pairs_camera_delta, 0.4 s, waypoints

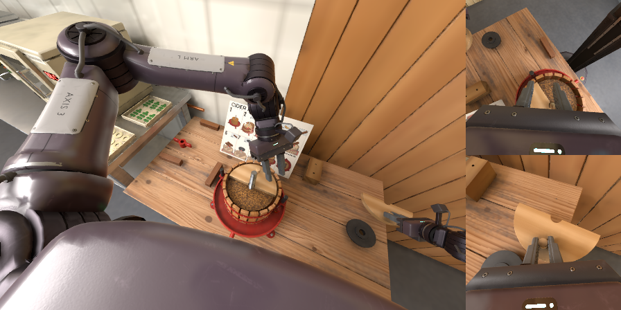R 655 249 644, 0 -5 100, 100 -1 0, 17. L 128 57 469, 24 88 42, -90 36 -24, 36. Base. Camera 1476, -1 -58 -82

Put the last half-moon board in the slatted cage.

R: position x=-2 y=-1 z=-1 rotation rx=+0.2 ry=+0.0 rz=-0.1 grip=-17 | L: position x=-2 y=+0 z=+0 rotation rx=+0.1 ry=-0.1 rz=-0.1 | base forward=-80 left=+16 turn_left=-9.0
